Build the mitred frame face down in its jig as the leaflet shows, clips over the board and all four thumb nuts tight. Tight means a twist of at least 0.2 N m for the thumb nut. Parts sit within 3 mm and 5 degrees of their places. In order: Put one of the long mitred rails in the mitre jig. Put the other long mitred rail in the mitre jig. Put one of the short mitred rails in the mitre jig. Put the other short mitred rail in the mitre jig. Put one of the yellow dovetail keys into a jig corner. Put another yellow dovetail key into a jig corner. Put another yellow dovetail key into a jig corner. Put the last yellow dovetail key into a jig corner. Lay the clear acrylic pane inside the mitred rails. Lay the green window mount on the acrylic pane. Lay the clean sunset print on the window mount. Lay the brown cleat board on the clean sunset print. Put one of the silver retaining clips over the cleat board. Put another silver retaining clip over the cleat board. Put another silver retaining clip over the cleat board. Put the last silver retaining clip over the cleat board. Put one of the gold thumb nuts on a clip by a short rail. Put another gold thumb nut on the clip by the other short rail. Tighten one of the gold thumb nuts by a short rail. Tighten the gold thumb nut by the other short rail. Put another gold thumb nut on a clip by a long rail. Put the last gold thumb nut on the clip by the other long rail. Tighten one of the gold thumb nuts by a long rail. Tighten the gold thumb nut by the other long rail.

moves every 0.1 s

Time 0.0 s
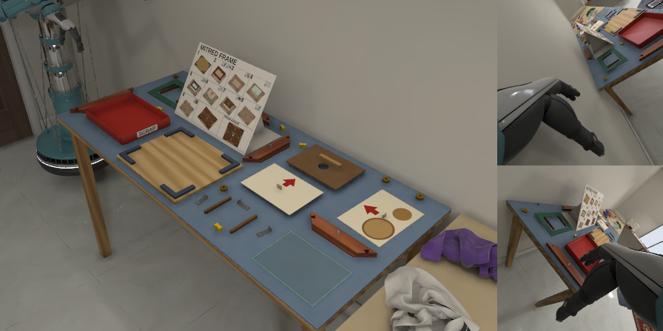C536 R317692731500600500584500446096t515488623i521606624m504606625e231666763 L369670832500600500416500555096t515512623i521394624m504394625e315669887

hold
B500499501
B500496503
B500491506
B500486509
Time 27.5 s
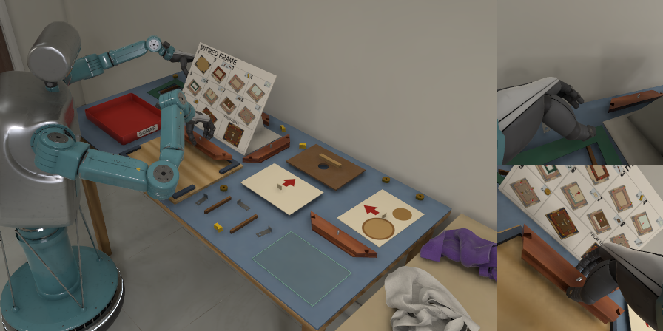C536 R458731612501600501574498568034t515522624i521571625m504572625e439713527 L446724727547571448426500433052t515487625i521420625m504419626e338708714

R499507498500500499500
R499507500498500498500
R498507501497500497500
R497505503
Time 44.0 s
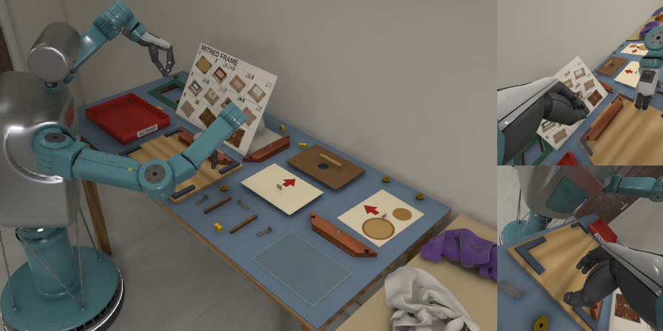C536 R467724568500600500422500563054t515512624i521581626m504581625e440700512 L434671612511597477409500458000t513452623i522450625m503450624e378649676

L501564489500503500500e513529510
L501567497500503500500e510532515
L501567500499503500500e508534515
L500565501499503500500e509538512
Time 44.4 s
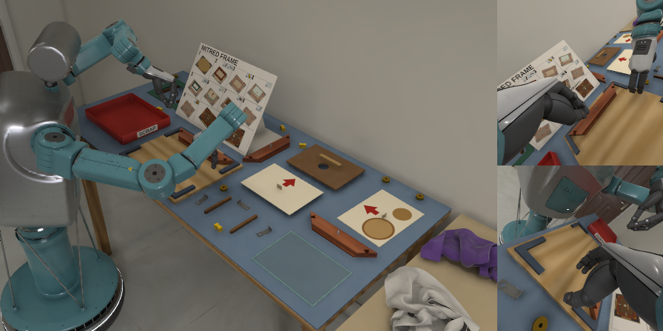C536 R467724568500600500422500563054t515512624i521581626m504581625e440700512 L434699610510597476408500462000t513452623i522450625m503450624e382662680

L500556501500503500500e508536509
L500544501
L499524500
hold
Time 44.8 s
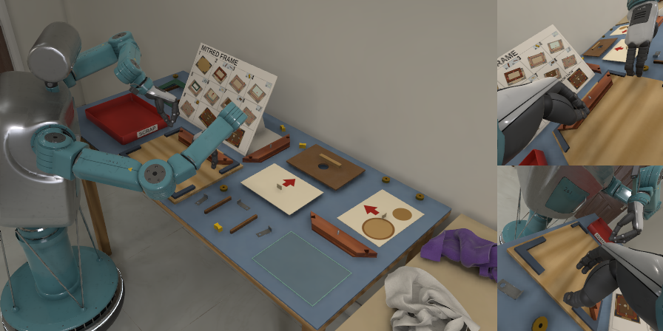C536 R467724568500600500422500563054t515512624i521581626m504581625e440700512 L434714611510597476407500464000t513452623i522450625m503450624e385674683

L501501500
hold
L500500500
hold
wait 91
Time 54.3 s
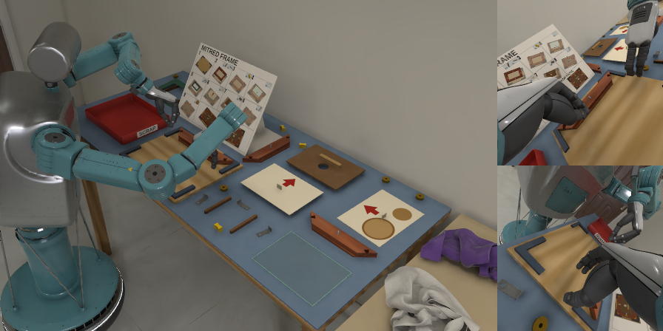C536 R467724568500600500422500563054t515512624i521581626m504581625e440700512 L434714611510597476407500464000t513452623i522450625m503450624e385674683

L495501519501498500500t505478489i498517492
L490503539502495500500t503494497i499503498m500495501
L485504554503493501500t502527504i501474503m498472504
L484504560503492502500t501545503i501456500m498459502e462502539
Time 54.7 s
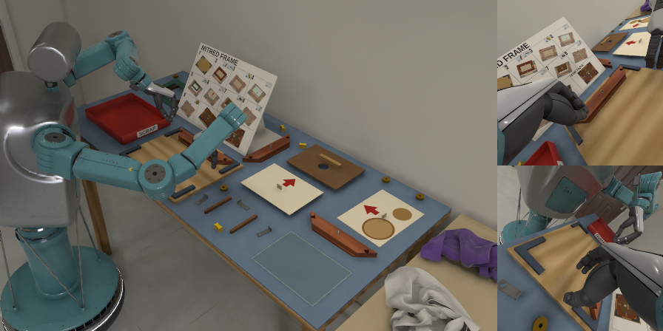C536 R467724568500600500422499563054t515512624i521581626m504581625e440700512 L430715624511597479409501458000t513455623i521444626m503442626e378675693

L483504563504492502500t502550501m501465501e457502538
L482504564504492501500i499474497m503480498e454506535
L482505564504492501500m503488498e452509531
L483505564504491501500e450508527
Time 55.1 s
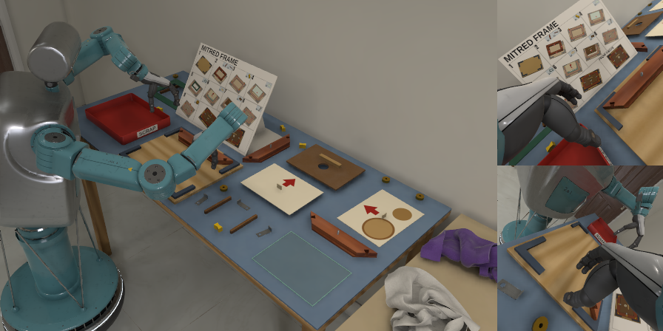C536 R467724568500600500422499563054t515512624i521581626m504581625e440700512 L423717651511598485414502448084t515503624i521402625m504406626e358678708

L483505563504491502500t500502500i500499500e450508522
L483505563504491502500e451509517
L485504564504491501500e452510513
L488505564504491501500t500497500i500503500m500503500e457511509
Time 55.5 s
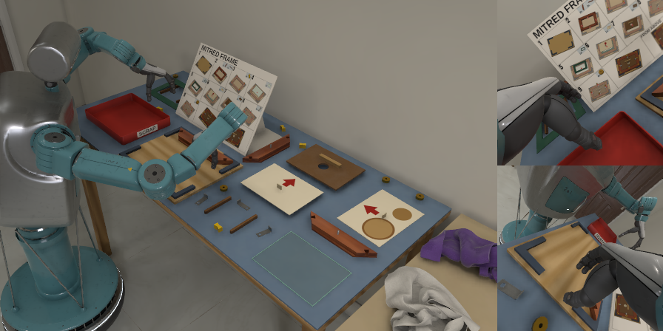C536 R467724568500600500422499563054t515512624i521581626m504581625e440700512 L416719678511599491422503438089t515505624i521401625m504401625e337682716

L494505565504491502500t500491500i500509500m500509500e466508505
L501506565504492501500t500488500i500512500m500512500e476506502
L512507563503495501500t500489500i500511500m500512500
L523508561t500497500i500502500m500501500
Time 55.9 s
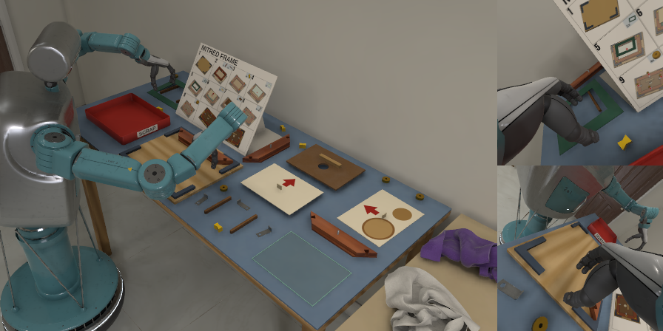C536 R467724568500600500422500563054t515512624i521581626m504581625e440700512 L416721705510599497429505430066t515494625i521413625m504413625e326685717

L533508556t500487500i500508500m500504500
L540507551t500497500i500503500
L545509546t500494500i500505500
L547511540t500503500i500499500e541500492
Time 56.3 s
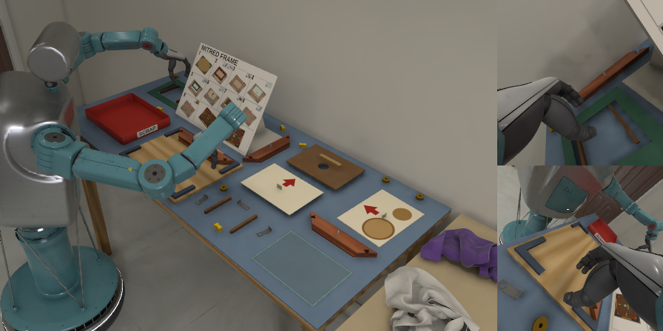C536 R467724568500600500422500563054t515512624i521581626m504581625e440700512 L431725727509600497429504430055t515487625i521418626m504416625e336686716

L546515528t500502500e543501489
L544516518e543504487
L541519510e541507485
L537518506
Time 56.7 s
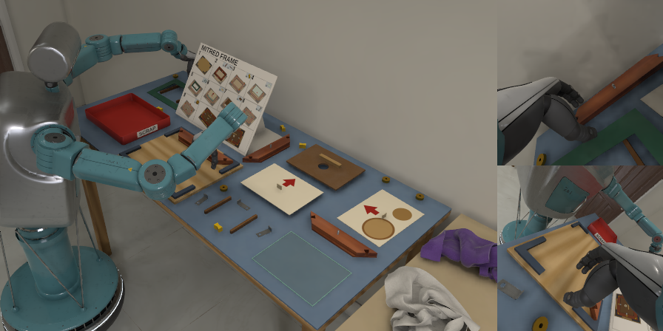C536 R467724568500600500422500563054t515512624i521581626m504581625e440700512 L448732737509600497429504430057t515489625i521417626m504417625e354687711

L523510502
L510503499
hold
L501501498500500499500
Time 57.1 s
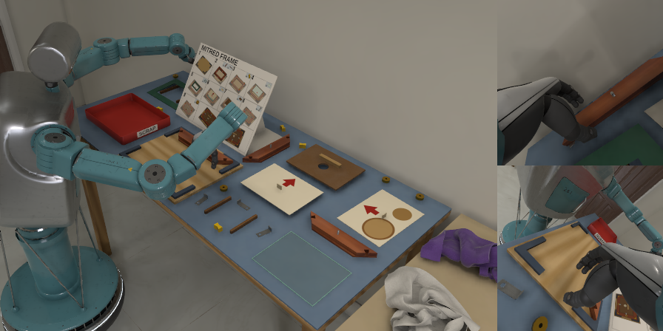C536 R467724568500600500422500563054t515512624i521581626m504581625e440700512 L454734738509600498429505430057t515489625i521417626m504417625e360689708

hold
hold
hold
L508504494
